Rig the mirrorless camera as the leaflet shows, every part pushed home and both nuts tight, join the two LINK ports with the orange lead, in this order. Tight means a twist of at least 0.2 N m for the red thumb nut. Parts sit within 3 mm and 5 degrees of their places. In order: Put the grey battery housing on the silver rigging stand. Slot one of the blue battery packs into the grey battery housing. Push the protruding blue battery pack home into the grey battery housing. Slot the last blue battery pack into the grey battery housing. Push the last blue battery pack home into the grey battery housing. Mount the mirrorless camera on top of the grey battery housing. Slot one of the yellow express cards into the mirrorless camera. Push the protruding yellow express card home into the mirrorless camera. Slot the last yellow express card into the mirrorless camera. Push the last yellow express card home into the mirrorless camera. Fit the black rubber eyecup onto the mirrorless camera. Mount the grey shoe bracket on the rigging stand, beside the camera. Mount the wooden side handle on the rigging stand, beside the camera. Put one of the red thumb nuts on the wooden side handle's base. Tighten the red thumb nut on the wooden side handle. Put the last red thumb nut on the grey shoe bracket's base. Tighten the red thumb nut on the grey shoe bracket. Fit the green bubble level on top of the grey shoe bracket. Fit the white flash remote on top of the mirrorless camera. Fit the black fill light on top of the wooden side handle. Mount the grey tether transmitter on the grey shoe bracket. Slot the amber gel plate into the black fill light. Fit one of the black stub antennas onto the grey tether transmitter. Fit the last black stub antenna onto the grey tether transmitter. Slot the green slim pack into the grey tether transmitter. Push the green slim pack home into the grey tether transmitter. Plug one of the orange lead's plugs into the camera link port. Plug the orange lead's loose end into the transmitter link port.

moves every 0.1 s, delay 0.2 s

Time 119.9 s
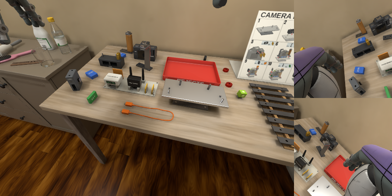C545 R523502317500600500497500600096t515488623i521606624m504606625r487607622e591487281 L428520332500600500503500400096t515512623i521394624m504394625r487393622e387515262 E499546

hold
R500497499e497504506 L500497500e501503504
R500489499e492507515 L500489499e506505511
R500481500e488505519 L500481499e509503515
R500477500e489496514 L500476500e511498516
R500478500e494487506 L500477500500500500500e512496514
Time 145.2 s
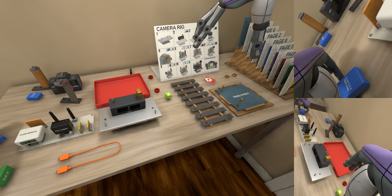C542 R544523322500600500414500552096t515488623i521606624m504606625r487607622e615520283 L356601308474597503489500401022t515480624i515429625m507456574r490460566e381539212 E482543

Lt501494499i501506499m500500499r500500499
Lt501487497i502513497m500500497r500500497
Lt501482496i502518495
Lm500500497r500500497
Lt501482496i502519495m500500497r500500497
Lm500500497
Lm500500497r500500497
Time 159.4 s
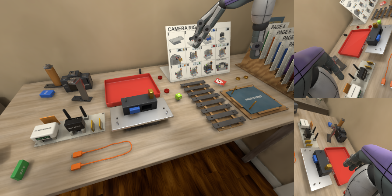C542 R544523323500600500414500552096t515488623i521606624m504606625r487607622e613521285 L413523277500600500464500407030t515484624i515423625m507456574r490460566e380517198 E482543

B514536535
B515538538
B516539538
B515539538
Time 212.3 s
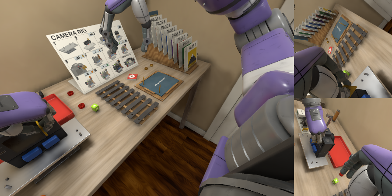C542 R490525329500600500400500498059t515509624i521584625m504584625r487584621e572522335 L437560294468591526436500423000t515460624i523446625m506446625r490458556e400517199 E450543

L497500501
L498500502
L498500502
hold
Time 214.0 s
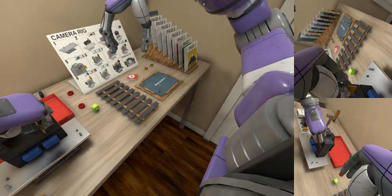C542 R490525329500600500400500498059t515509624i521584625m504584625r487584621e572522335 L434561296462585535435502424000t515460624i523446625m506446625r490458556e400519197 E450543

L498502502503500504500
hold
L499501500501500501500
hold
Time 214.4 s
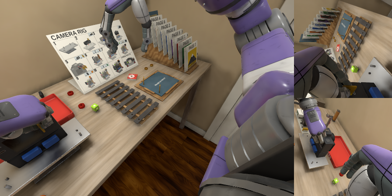C542 R490525329500600500400500498059t515509624i521584625m504584625r487584621e572522335 L433561297457582539435502424000t515460624i523446625m506446625r490458556e400519197 E450543

hold
L499500501t501487495i498508497m500507497r500499500
Lt500496499i499503499m500502499r500499500
Lt500501500i500499500m500499500r500501500
Lt500501500i500499500r500501500
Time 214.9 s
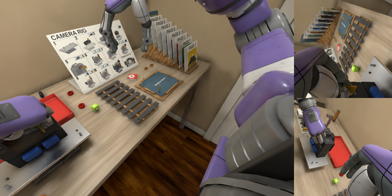C542 R490525329500600500400500498059t515509624i521584625m504584625r487584621e572522335 L433561297457581540435502424000t515460624i523446625m506446625r490457556e399519196 E450543

Lt500501500i500498500m500498500
Lt500502500i500497500m500497500
Lt500505500i500494500m500494500r500500502
Lt500505500m500493500r500501505
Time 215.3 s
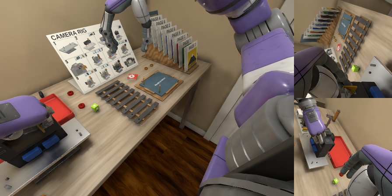C542 R490525329500600500400500498059t515509624i521584625m504584625r487584621e572521335 L433561297457581540435502424003t515462624i523444626m506444625r490458556e399519196 E450543

Lm500493501r500501506
Lm500494501r500501506
Lr500501505
Lr500501504
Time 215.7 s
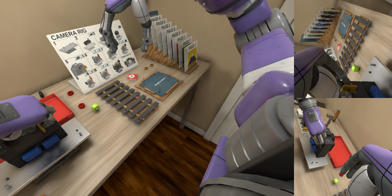C542 R490525329500600500400500498059t515509624i521584625m504584625r487584621e572521335 L433561297457581539435502424014t515467624i523439626m506439625r490459561e400519196 E450543

hold
Lm500499501r500500501
L501500500
L504500497m500500501
L508501493m500501501
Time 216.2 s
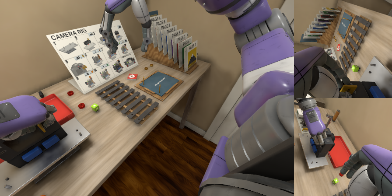C542 R490525329500600500400500498059t515509624i521584625m504584625r487584621e572521335 L433561297457581540435502424015t515467624i523439626m506437625r490460566e400519196 E450543

L510501491m500502500
L511500490
L511500490m500502499
L510501491
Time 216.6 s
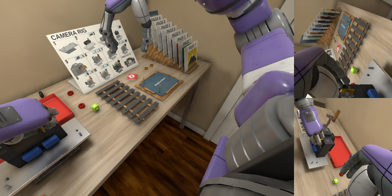C542 R490525329500600500400500498059t515509624i521584625m504584625r487584621e572521335 L436561294457581540435502424015t515467624i523439626m506437626r490460566e399519195 E450543

L504503493
L498505494
L493506495
L493506496
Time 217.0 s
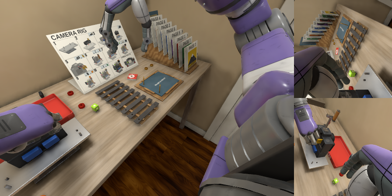C542 R490525329500600500400500498059t515509624i521584625m504584625r487584621e572521335 L439562290457581539435502424014t515467624i523439626m506439625r490460566e399520194 E450543

L493504499
L494501503
L494499505
L494499506
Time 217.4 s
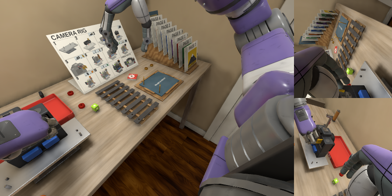C542 R490525329500600500400500498059t515509624i521584625m504584625r487584621e572521335 L436564289457581540435502424014t515467624i523439626m506439625r490460566e399521191 E450543

L493499506
L493499506m500499501
L492499506m500498501
L492499506
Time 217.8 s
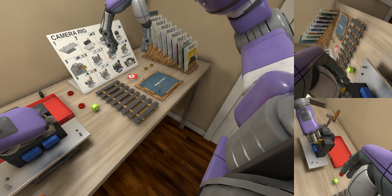C542 R490525329500600500400500498059t515509624i521584625m504584625r487584621e572522335 L434564291457581539434502425013t515467624i523439626m507440624r490460566e399521192 E450543

L491500507m499496502
L491500507
Lm499496503
Lm499495503
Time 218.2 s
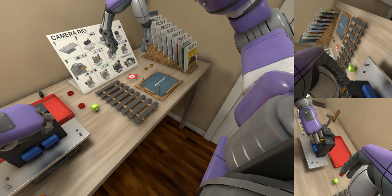C542 R490525329500600500400500498059t515509624i521584625m504584625r487584621e572522335 L432563293458581540434502425013t515467624i523439626m507441624r490460566e399521193 E450543

hold
Lm499494503
L496500503i500501500m500496502
L502497498
L508494491500500500500e500493494
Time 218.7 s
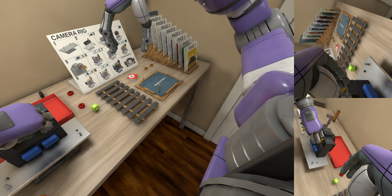C542 R490525329500600500400500498059t515509624i521584625m504584625r487584621e572522336 L432563293458581540434502425013t515467624i523439626m506441624r490460566e399521193 E450543

L503495480m500496502
L491499470499499500500m500499500
L477504464498499499500m500502499
L467508464498499499500
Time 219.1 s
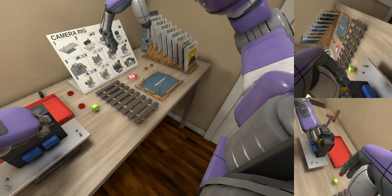C542 R490525329500600500400500498059t515509624i521584625m504584625r487584621e572522335 L432562285457582539434502425014t515467624i523439626m506437627r490460566e399520185 E450543

L462510463498499499500
L461511464498499499500
L461511464498499499500
L460513464497499499500
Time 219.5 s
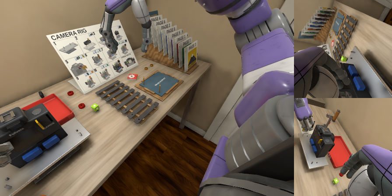C542 R490525329500600500400500498059t515509624i521584625m504584625r487584621e572522335 L418565270458583537435501424013t515467624i523439626m506439625r490460566e404523164 E450543

L459518468497499499500
L460523474498499499500e511505479
L467530483
L477533491499499500500
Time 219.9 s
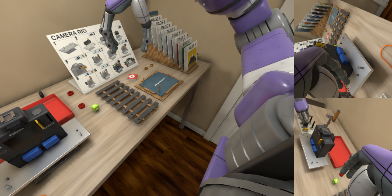C542 R490525329500600500400500498059t515509624i521584625m504584625r487584621e572522335 L402573256460585534436500423013t515467624i523439626m506439625r490460566e410526150 E450543

L488528497
L496518500
L500509500
hold
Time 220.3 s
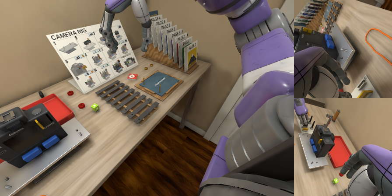C542 R490525329500600500400500498059t515509624i521584625m504584625r487584621e572521335 L396584254460585533437500422013t515467624i523439626m506439625r490460566e410529150 E450543

hold
hold
L498505502
L496511504
L494517505
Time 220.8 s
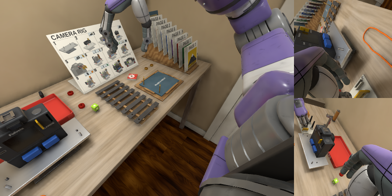C542 R490525329500600500400500498059t515509624i521584625m504584625r487584621e572521335 L395585254459585533437500422013t515467624i523439626m506439625r490460566e410529150 E450543

L494519505
L496520504
L499516502
L500512500
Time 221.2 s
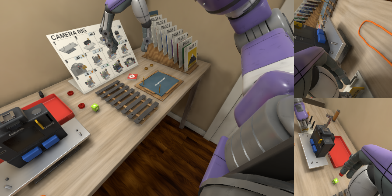C542 R490525329500600500400500498059t515509624i521584625m504584625r487584621e572521335 L393593256459585532437500422013t515467624i523439626m506439625r490460566e408531153 E450543

L500508500
L500505500
hold
hold
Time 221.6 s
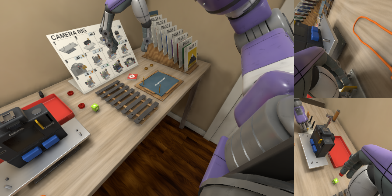C542 R490525329500600500400500498059t515509624i521584625m504584625r487584621e572521335 L393597256459585532437500422013t515467624i523439626m506439625r490460566e408533154 E450543

hold
Lt500496500i500505500m500505500
hold
Lt500496500i500506500m500505500
Lt500496500i500506500m500505500
Lt500496500i500505500m500505500
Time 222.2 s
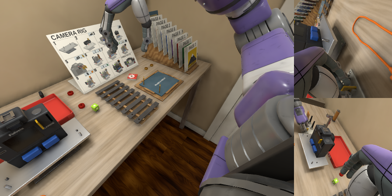C542 R490525329500600500400500498059t515509624i521584625m504584625r487584621e572521335 L393597256459585532437500422006t515464624i523444626m506443625r490460566e408533154 E450543

Lt500496500i500502499m500505500
Lt501494498i499505498m500503498
Lt502486494i498508496m499505496r500500497
Lt502480491i497511495m499508494
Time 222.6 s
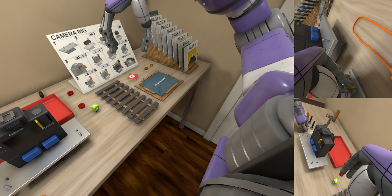C542 R490525329500600500400500498059t515509624i521584625m504584625r487584621e572521335 L393596256459585533437500422001t515463625i524446626m507447626r490460566e408533154 E450543

Lr500500497
Lt502482493i498511496r500500497
hold
Lr500500497
